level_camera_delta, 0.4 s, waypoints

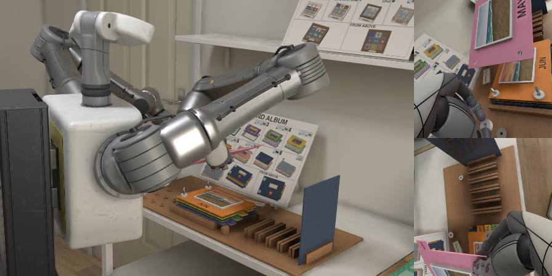R 65 451 1529, 17 32 93, 35 86 -36, 0, tips 18 46 134, 25 58 135, 5 58 135, -12 53 130. L -79 558 1772, 0 100 0, -100 0 7, 4, tips 17 -36 122, 18 -66 124, 7 -47 72, -11 -45 64. Base. Camera 697, 1 26 97, 100 -3 0

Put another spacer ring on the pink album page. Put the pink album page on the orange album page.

R498606500529496526500t502537479i496477489m500489494r500498499 L500500500500500500496t500497499i500503499m500500500r500501501 B500500500
